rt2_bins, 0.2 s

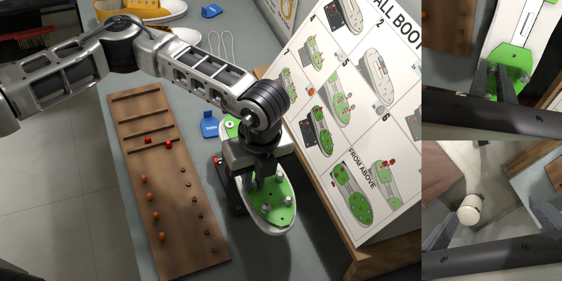R 321 -98 355, 0 0 -100, 0 100 0, 110. L 515 273 178, 0 0 -100, 90 43 0, 15. Base. Camera 474 -176 873, -5 61 -79, 100 9 0

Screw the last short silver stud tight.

0 128 128 128 128 128 128 0 128 128 128 128 128 40 235 128 128 128
